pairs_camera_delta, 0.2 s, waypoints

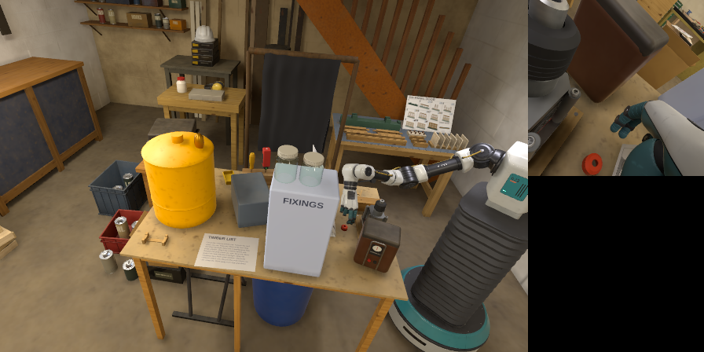R 412 197 1418, -5 82 58, -11 57 -81, 59, tips 15 10 125, 24 84 126, 7 83 125, -10 40 66, -21 39 60. Base. Camera 1038, 5 -82 -57

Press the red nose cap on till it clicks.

position x=-7 y=+25 z=+19 rotation rx=-0.3 ry=-2.3 rz=-1.3 grip=+1 thumb thumb_x=+0 thumb_y=+0 thumb_z=+0 middle middle_x=+0 middle_y=+1 middle_z=+0 ring ring_x=+0 ring_y=+0 ring_z=+0 little little_x=+0 little_y=+0 little_z=+0 | base forward=+0 left=+0 turn_left=+0.0
